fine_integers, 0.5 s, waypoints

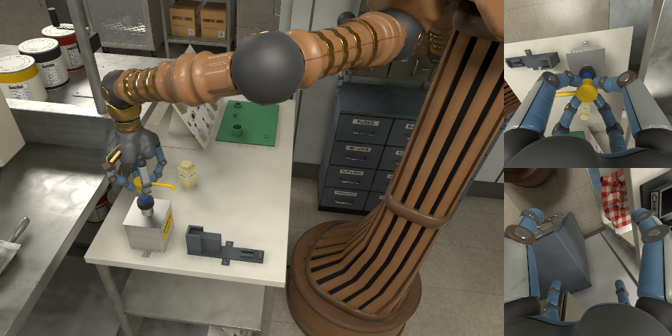R 458 -488 99, 10 1 -100, 73 -68 7, 195, tips 0 -110 179, 109 0 179, 0 109 179, -109 0 179. L 545 657 236, 0 0 -100, 44 90 0, 34, tips 0 26 177, 28 0 178, 0 -28 178, -26 0 177. Base. Camera -80 1126 926, 39 -65 -65, -84 -54 4
45800,-48835,9864,28494,12326,1431,19540,0,-10958,17893,10938,2,17899,0,10939,17899,-10938,2,17899,54544,65722,23571,-7076,-30569,-46,3420,0,2551,17710,2811,-28,17783,9,-2829,17832,-2571,-32,17732,0,0,0

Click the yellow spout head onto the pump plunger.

45905,-48757,9866,28484,12326,1415,19540,0,-10955,17894,10935,2,17900,0,10935,17900,-10935,2,17900,54560,65765,23556,-7060,-30567,12,1936,0,151,16310,-989,-28,15383,9,1071,15332,1029,-32,15432,5,-1,-4
